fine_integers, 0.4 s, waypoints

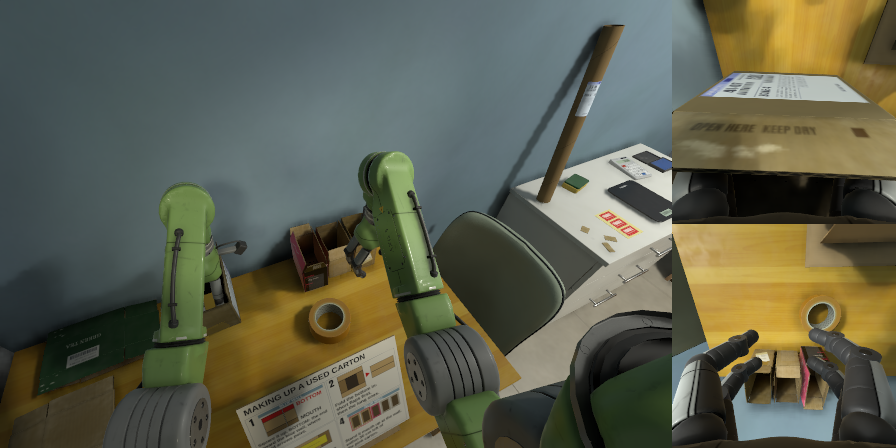R 498 -209 260, 0 0 -100, -18 98 0, 55, tips 18 -36 147, 18 36 147, -18 36 146, -18 -35 146. L 524 166 243, 1 17 -99, -98 -17 -4, 106, tips 18 62 149, 18 -60 152, -18 -60 152, -18 62 151. Base. Camera 111 -20 836, 66 -17 -73, -25 -97 0
49844,-20926,26009,-2826,31254,-24,5542,1821,-3566,14651,1842,3577,14655,-1842,3620,14635,-1842,-3541,14640,52427,16584,24278,-23017,19314,1500,10571,1806,6166,14908,1842,-6005,15195,-1842,-6042,15161,-1842,6153,15146,0,0,0

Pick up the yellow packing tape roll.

49862,-20987,25990,-2857,31264,-21,5577,1822,-3582,14653,1842,3583,14659,-1842,3709,14638,-1842,-3569,14644,52444,16527,24287,-23018,19314,1506,12610,1801,9165,13618,1842,-11149,12001,-1842,-11077,12046,-1842,11104,12031,-599,123,717
